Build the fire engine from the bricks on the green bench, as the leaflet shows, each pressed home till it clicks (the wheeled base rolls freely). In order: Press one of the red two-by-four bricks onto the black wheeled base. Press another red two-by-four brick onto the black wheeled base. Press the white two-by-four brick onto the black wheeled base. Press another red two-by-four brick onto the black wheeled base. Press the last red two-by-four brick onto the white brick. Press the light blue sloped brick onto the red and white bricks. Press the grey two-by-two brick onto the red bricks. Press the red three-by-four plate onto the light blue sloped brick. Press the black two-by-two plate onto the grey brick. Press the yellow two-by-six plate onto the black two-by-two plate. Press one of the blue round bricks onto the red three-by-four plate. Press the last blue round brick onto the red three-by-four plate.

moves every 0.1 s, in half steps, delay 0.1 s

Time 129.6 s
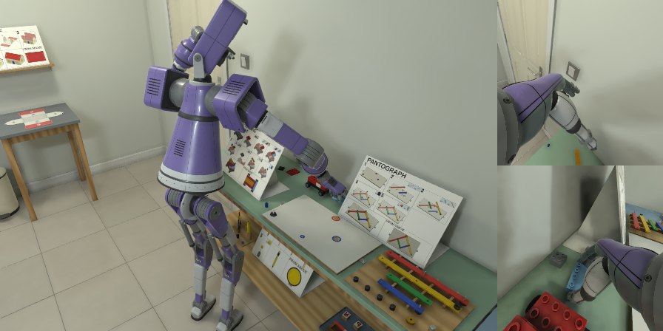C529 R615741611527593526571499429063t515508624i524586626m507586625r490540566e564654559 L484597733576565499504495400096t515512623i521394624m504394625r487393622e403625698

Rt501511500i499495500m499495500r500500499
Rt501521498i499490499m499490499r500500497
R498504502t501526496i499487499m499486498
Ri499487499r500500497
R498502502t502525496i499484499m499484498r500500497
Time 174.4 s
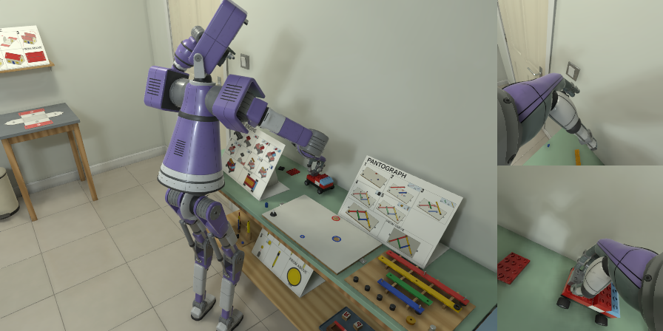C529 R589728652494599509585500553030t514522624i525567625m504567625r490542556e570647567 L484597733576565499504495400096t515512623i521394624m504394625r487393622e403625698

Rt501494500i500507500m501509500r500499503
Ri499507500m501511500r500499505
Rt500497500m502511500r500499505
Rm502505500r500499506
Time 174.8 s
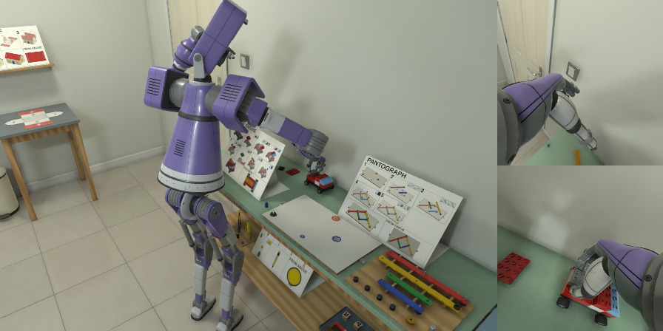C529 R589728652494599509585500553043t515517624i524574625m505577625r490541560e570647567 L484597733576565499504495400096t515512623i521394624m504394625r487393622e403625698

Rt500501500m501498500r500499505
Rm500496500
hold
Rm500498500r500500501
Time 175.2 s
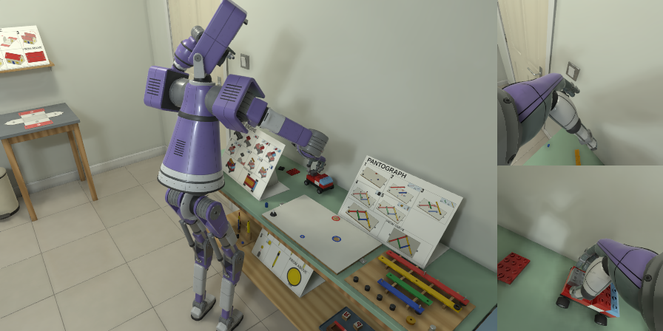C529 R589728652494599509585500553043t515518624i524575625m506577625r490540565e570647567 L484597733576565499504495400096t515512623i521394624m504394625r487393622e403625697

hold
Li499500500m500507500r500502500
Li497500500m500533494r500520501
Li495500500m501555473r501551487
Li495500500m502550457r502562457
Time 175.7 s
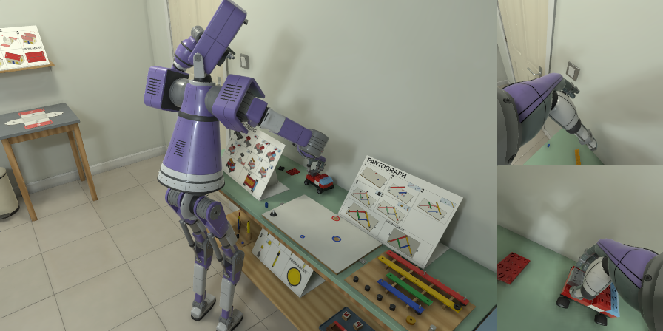C529 R589728652494599509585500553042t515518624i524575625m506575625r490540566e570647567 L484597733576565499504495400091t515512623i519394624m504418622r487407623e403625697

Lm502526461r502540448
Lr502514464
Lm500502493r501501485
Lm500501495r500500494
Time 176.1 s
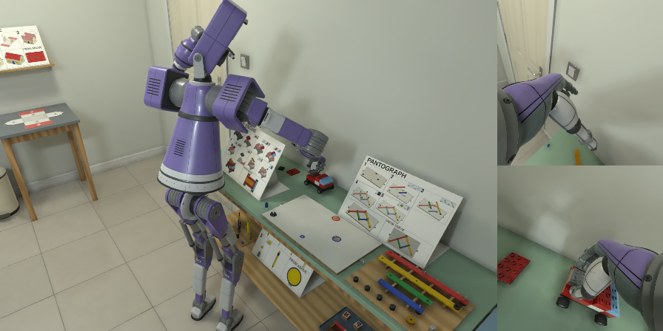C529 R589728652494599509585500553042t515518624i524575625m506575625r490540566e570647567 L484597733576565499504495400072t515512623i515395624m506456578r490460571e403625697

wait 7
Rm500500501
hold
hold
hold
Rm500500499
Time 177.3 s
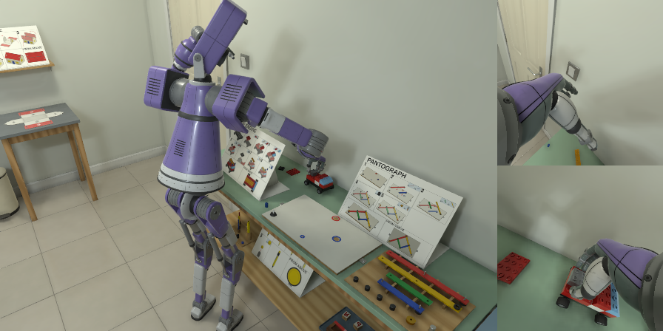C529 R589728652494599509585500553042t515518624i524575625m506576625r490540566e570647567 L484597733576565499504495400072t515512623i515395624m506457574r490460566e403625697

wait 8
R500482500
R500460498500500502500
R498440498506500510500
R496430496514498522500
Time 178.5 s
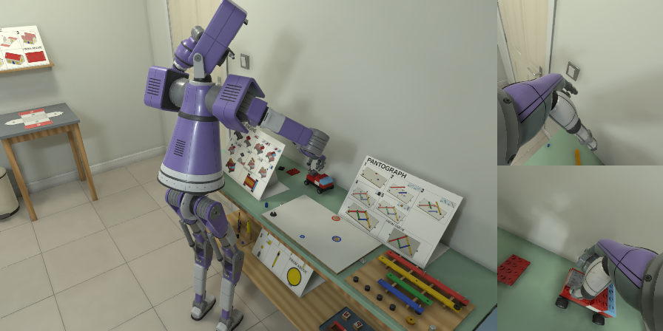C529 R589723652493599510585501553042t515518624i524575625m506576625r490540566e571643564 L484597733576565499504495400072t515512623i515395624m506457574r490460566e403625697

R492436498524492532500
R488452502534486536500
R486466510542478530500
R484476518546474518500
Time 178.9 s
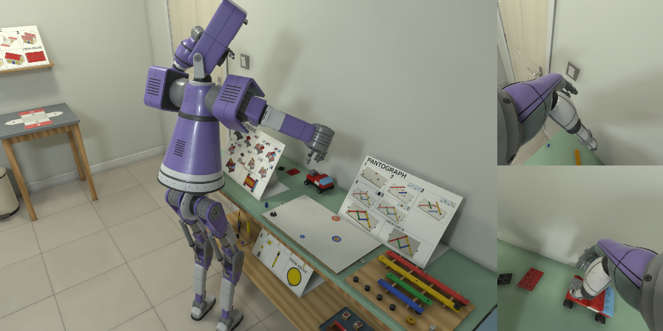C529 R586710653470591528579507560042t515518624i524575625m506576625r490540566e573635555 L484597733576565499503495400072t515512623i515395624m506457574r490460566e403625697

R484482524546472504500
R484482526544470488500
R486480526538472474500
R484478524530474464500
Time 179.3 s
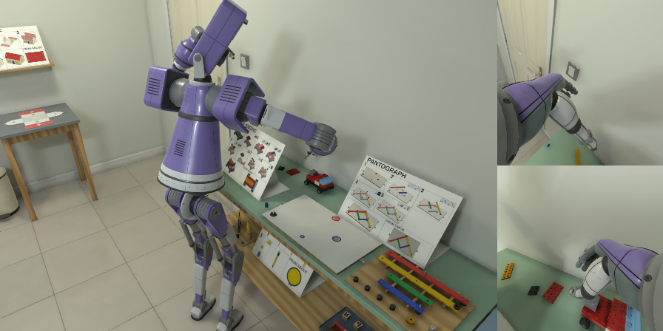C529 R582705659464580548564484575042t515518624i524575625m506576625r490540566e573636554 L484597733576565499504495400072t515512623i515395624m506457574r490460566e403625697

R486470516520478456500
R492456506510484450500
R500442488496494448500
R506430472486504450500
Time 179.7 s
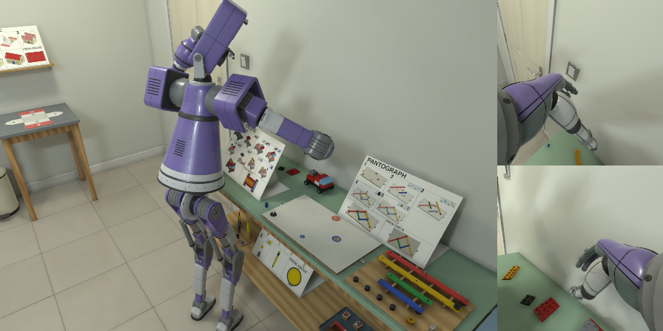C529 R581698662484584553542457580042t515518624i524575625m506576625r490540566e567644546 L484597733576565499503495400072t515512623i515395624m506457574r490460566e403625697

R512418458480516458500e480504448
R516412446478526466500
R516420444480528472500
R514430450484526480500
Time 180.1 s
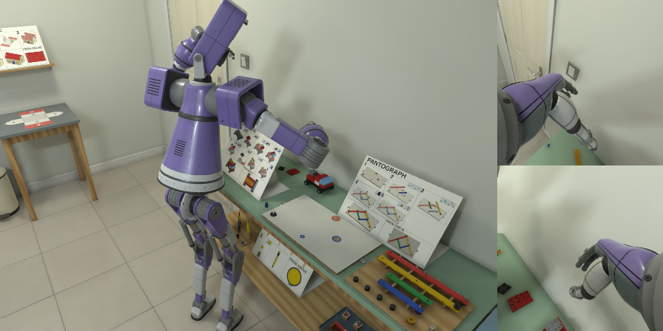C529 R584681651516591539539458582042t515518624i524575625m506576625r490540566e565640537 L484597733576565499503495400072t515512623i515395624m506457574r490460566e403625698

R510450460488522486500
R508464470492516492500
R504482484496510496500
R502494494
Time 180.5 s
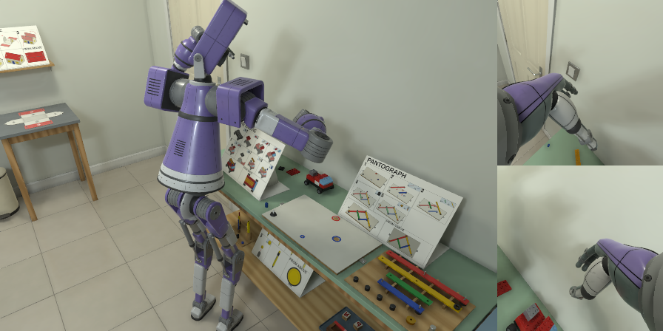C529 R586671644529591529546460579042t515518624i524575625m506576625r490540566e566634534 L484597733576565499504495400072t515512623i515395624m506457574r490460566e403625698

hold
hold
hold
B500500499
B500501495
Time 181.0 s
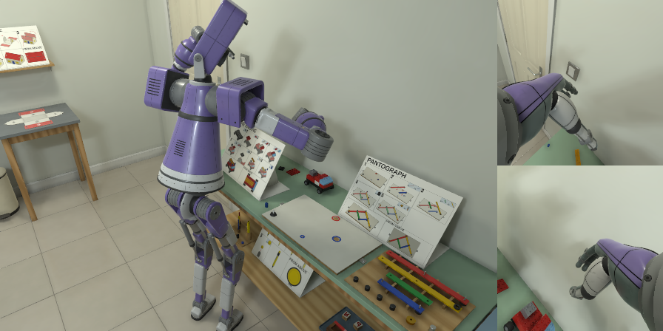C529 R587671643530591528548460578042t515518624i524575625m506576625r490540566e566634534 L484597733576565499503495400072t515512623i515395624m506457574r490460566e403625698

B499502490
B498502483
B498503477
B497504470
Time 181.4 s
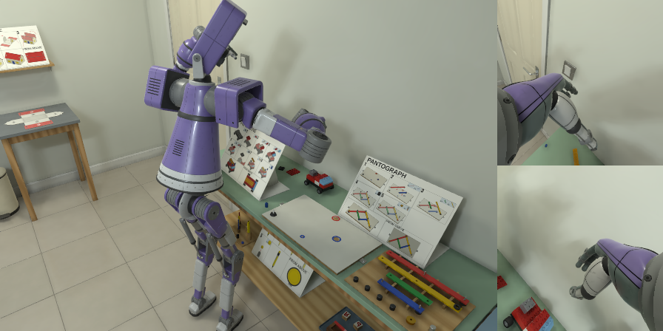C529 R588671637531591527551460576042t515518624i524575625m506576625r490540566e563634529 L489597732576565496499495400072t515512623i515395624m506457574r490460566e407625700

B497504464
B496505459
B496506454
B495507447
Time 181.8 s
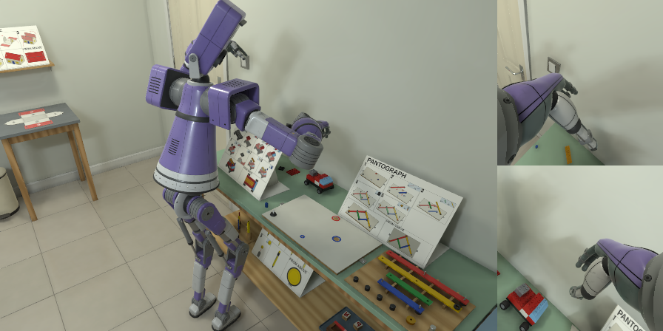C529 R590671620534591523560460569042t515518624i524575625m506576625r490540566e551634517 L504597727575565486487495401072t515512623i515395624m506457574r490460566e418625705

B495507443
B495508438
B495509433
B494509430
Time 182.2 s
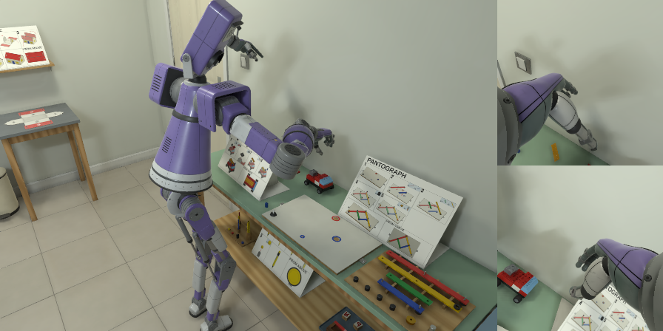C529 R589671596538591516572460557042t515518624i524575625m506576625r490540566e532634501 L523597716571565473469495405072t515512623i515395624m506457574r490460566e436625711

B493510426
B493510424
B493510422
B493511419
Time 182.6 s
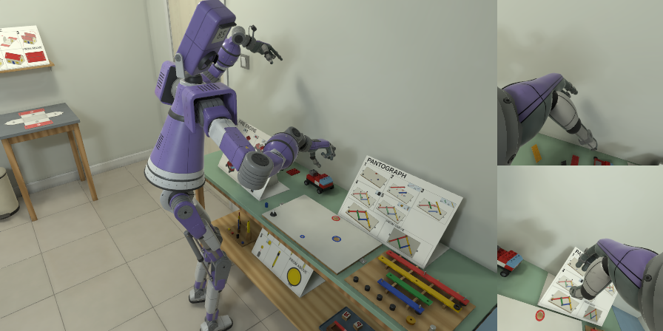C529 R581671566540591507583460539042t515518624i524575625m506576625r490540566e504634486 L545597698563565458448495415072t515512623i515395624m506457574r490460566e458625713

B493511417
B493511416
B493511415
B493512413
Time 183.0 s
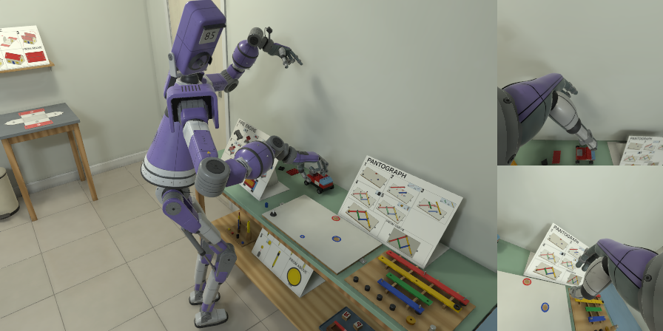C529 R565671536541591497590460517042t515518624i524575625m506576625r490540566e471634478 L563597673550565443428495431072t515512623i515395624m506457574r490460566e483625709

B493512413
B493511416
B493511416
B493511418
